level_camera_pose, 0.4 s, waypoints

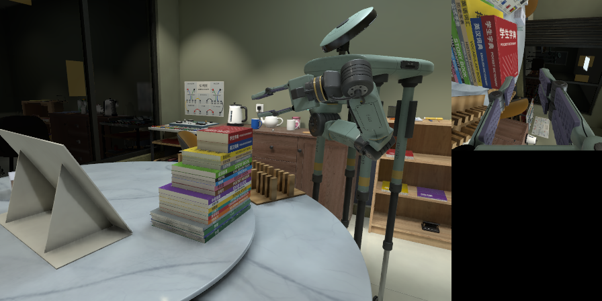R 104 41 811, -82 27 50, -24 -96 14, 39. Base. Camera 379, 0 21 98, 100 -1 0
R526510453418527550476404514039 B500500500

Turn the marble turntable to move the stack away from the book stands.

R525513464418537543465407513000
